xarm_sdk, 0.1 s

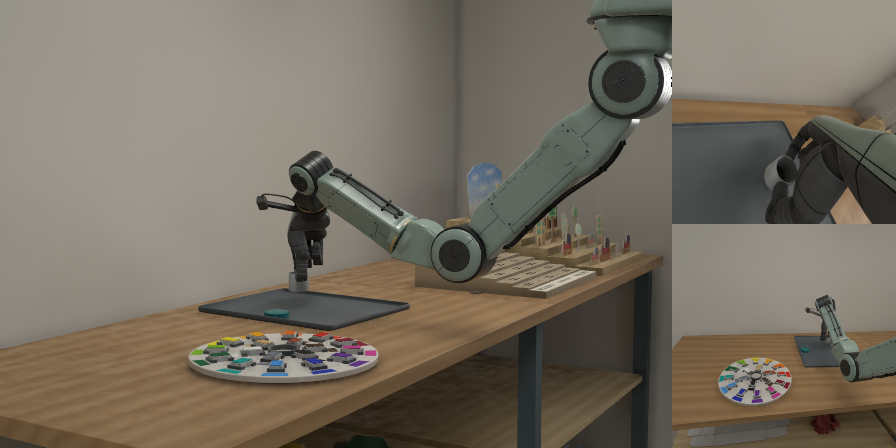R 767 -9 54, 0 0 -100, 63 -77 0, 21, tips 22 28 129, 23 84 130, 8 54 76, -13 51 68. Base. Camera -444 1566 364, 58 -81 -10, -82 -58 0
arm.set_servo_cartesian([767.3, -9.4, 53.8, 179.8, 0.0, 39.3])
arm.set_gripper_position(158)
arm.move_thumb(22.1, 28.3, 128.6)
arm.move_index(23.0, 84.0, 130.0)
arm.move_middle(8.4, 53.5, 76.1)
arm.move_ring(-13.3, 50.6, 67.6)
base.move(0.0, 0.0, 0.0)

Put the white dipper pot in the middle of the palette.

arm.set_servo_cartesian([743.0, 27.6, 58.2, 179.9, 0.0, 45.0])
arm.set_gripper_position(47)
arm.move_thumb(22.5, 33.7, 127.3)
arm.move_index(23.8, 78.4, 128.2)
arm.move_middle(8.4, 53.1, 76.3)
arm.move_ring(-13.3, 50.7, 67.3)
